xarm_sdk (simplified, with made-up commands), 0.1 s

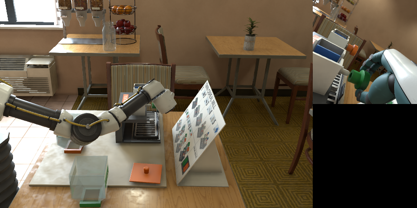R 626 -524 929, 48 28 -83, 81 24 54, 32, tips 14 24 124, 24 74 125, 6 68 124, -10 43 56, -22 42 51. Base. Camera -535 -1000 1516, 84 35 -42, 40 -92 2
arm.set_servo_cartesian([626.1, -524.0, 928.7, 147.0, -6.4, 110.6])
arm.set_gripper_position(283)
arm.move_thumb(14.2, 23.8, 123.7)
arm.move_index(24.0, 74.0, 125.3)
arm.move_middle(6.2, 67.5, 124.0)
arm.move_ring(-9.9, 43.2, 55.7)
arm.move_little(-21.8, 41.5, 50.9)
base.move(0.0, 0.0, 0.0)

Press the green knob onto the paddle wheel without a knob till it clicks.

arm.set_servo_cartesian([622.7, -517.2, 928.1, 146.9, -6.4, 110.6])
arm.set_gripper_position(150)
arm.move_thumb(16.0, 33.7, 121.8)
arm.move_index(21.6, 61.0, 122.3)
arm.move_middle(6.9, 69.5, 124.9)
arm.move_ring(-9.7, 42.7, 55.9)
arm.move_little(-21.4, 41.3, 51.4)
